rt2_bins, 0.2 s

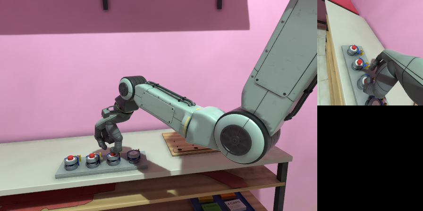R 500 -450 55, 0 1 -100, 68 -73 0, 13, tips 22 34 129, 23 80 131, 8 53 89, -13 49 79. Base. Camera 385 254 378, -9 -97 -23, -99 10 -4

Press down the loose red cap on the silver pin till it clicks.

0 128 126 136 128 128 128 210 128 127 129 128 128 128 128 128 128 128 128 128 128 128 128
